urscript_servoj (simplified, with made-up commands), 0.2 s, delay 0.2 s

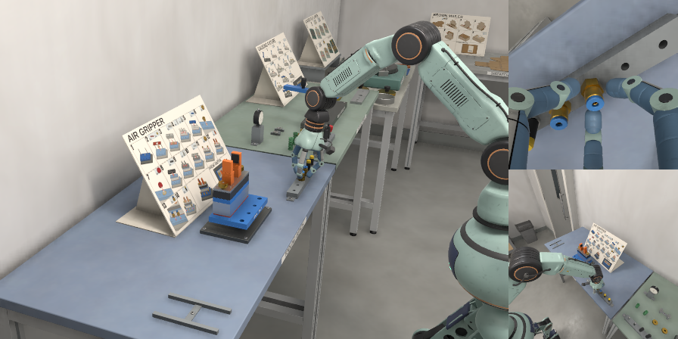R joints 18 36 90 15 41 -57, 545 -151 44, 14 9 -99, 87 47 16, 29, tips 0 -23 147, 19 11 146, -19 11 146. Torso joints 272. Base. Camera 164 1418 768, 30 -86 -41, -94 -34 3
servoj([0.3165, 0.6289, 1.5658, 0.2563, 0.7218, -0.9955])
rq_move(203)
set_thumb([0.000, -0.023, 0.147])
set_index([0.019, 0.011, 0.146])
set_middle([-0.019, 0.011, 0.146])
set_torso([0.272])
set_base([0.000, 0.000, 0.0000])

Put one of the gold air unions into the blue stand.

servoj([0.3163, 0.6290, 1.5676, 0.2571, 0.7188, -0.9968])
rq_move(218)
set_thumb([0.000, -0.018, 0.147])
set_index([0.016, 0.009, 0.146])
set_middle([-0.015, 0.009, 0.146])
